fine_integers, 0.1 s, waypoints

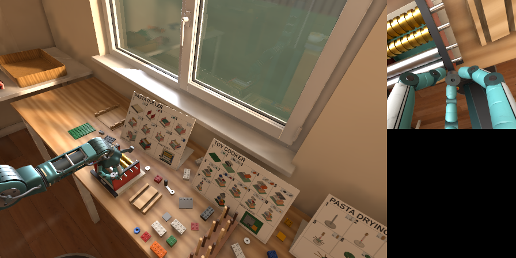R 453 53 132, 0 0 -100, -78 -62 1, 25, tips 0 -19 152, 19 11 153, -18 10 153. Base. Camera 181 -530 918, 63 43 -64, 63 -77 10
45333,5326,13237,28241,-13639,-5,2497,0,-1942,15234,1948,1125,15289,-1770,1022,15263,0,0,0

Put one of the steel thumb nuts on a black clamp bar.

45381,5295,13234,31155,-3532,-17,3291,0,-2360,15234,2191,1292,15281,-2105,1184,15257,37,0,1
